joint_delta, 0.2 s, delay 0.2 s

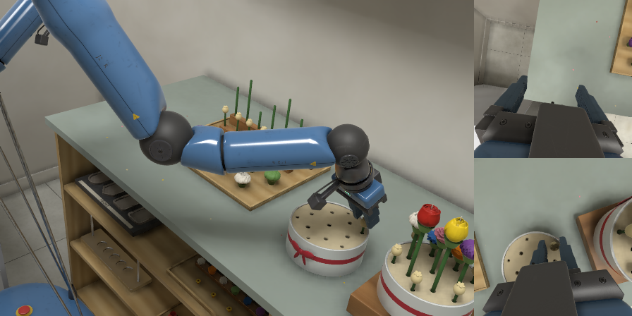R joints 50 27 75 19 -79 -39, 519 -629 115, 48 -8 -87, -18 -98 -1, 26. L joints 4 -12 141 0 -105 -6, 400 238 194, 41 3 -91, -2 -100 -4, 94. Torso joints 705. Base. Camera -297 -1005 739, 63 58 -52, 71 -70 8

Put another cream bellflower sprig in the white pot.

R443463620474437577508 L501500500501500500500 B500500500
